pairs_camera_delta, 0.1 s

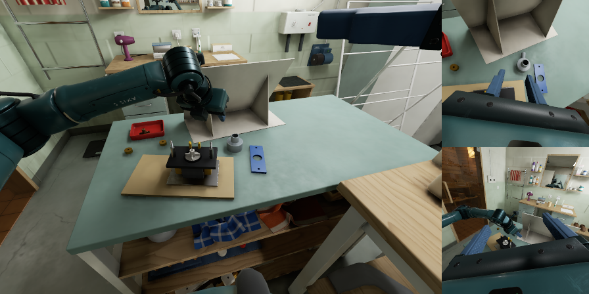R 137 -146 177, -68 -40 61, 67 -67 32, 110. L -22 -89 522, 22 21 95, 95 18 -26, 44. Base. Camera 434, 0 -78 -62

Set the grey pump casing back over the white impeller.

R: position x=+0 y=+0 z=+0 rotation rx=+0.0 ry=-0.1 rz=+0.0 | L: position x=+39 y=-16 z=+38 rotation rx=+0.5 ry=+0.1 rz=-0.1 | base forward=+0 left=+0 turn_left=+0.0
